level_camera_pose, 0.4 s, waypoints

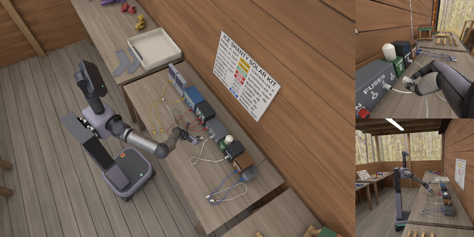R 181 1411 676, 66 63 42, 53 0 -85, 2, tips 15 28 104, 14 48 106, 5 38 53, -8 37 46. Base. Camera 2340, 1 86 52, 100 -1 0
R545853419566563542553500415002t500500500i500500500m500500500r500500500 B500500500

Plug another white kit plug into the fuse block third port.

R565871418560572535550500413000t502528487i506472485r500499500
